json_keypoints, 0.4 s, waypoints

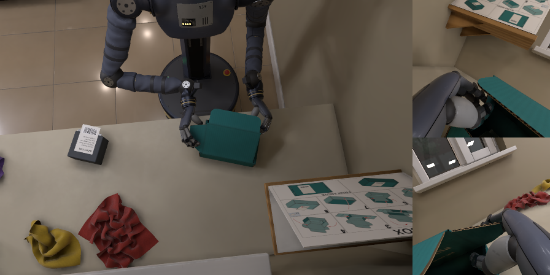R 510 -18 107, 78 55 -30, 63 -71 33, 34, tips 15 26 124, 22 74 125, 4 76 125, -12 84 122, -28 71 109. L 506 191 112, 82 -49 -30, -57 -75 -33, 0, tips 24 -45 122, 21 -64 128, 5 -50 123, -12 -52 120, -23 -53 109. Base. Camera 801 -29 1279, -24 2 -97, 10 100 0
{"right": {"points": [416.9, -84.3, 142.9, 493.5, 0.9, 98.2, 527.4, -37.4, 115.9], "thumb": [15.1, 25.9, 124.0], "index": [21.6, 74.2, 124.7], "middle": [3.9, 75.8, 125.0], "ring": [-12.5, 84.4, 121.5], "little": [-27.9, 71.1, 109.1]}, "left": {"points": [407.3, 249.3, 147.9, 499.9, 183.0, 108.7, 511.3, 198.1, 115.2], "thumb": [24.4, -45.3, 121.7], "index": [21.2, -64.2, 128.0], "middle": [4.7, -50.4, 123.2], "ring": [-12.3, -52.4, 120.3], "little": [-22.9, -52.8, 108.9]}, "base": [0.0, 0.0, 0.000]}

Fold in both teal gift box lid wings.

{"right": {"points": [389.7, -87.8, 135.2, 466.1, -2.7, 90.1, 499.7, -40.6, 107.1], "thumb": [15.4, 23.3, 124.3], "index": [21.4, 72.1, 125.4], "middle": [3.7, 70.2, 125.6], "ring": [-13.9, 78.6, 120.5], "little": [-27.9, 72.9, 109.2]}, "left": {"points": [409.2, 248.8, 141.9, 500.9, 181.8, 101.8, 512.5, 196.9, 108.1], "thumb": [21.7, -60.1, 114.8], "index": [20.1, -43.4, 121.1], "middle": [4.4, -49.8, 122.6], "ring": [-12.0, -51.6, 120.4], "little": [-41.2, -55.2, 110.0]}}
